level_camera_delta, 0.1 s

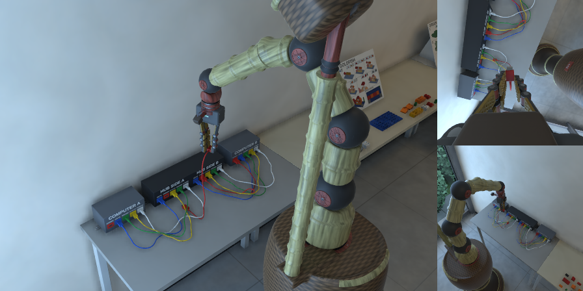R -7 1035 1349, 0 100 2, 87 1 -49, 19. Base. Camera 1423, 2 61 79, 100 -3 0

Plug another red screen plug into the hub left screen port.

R495451489499520500490 B500500500
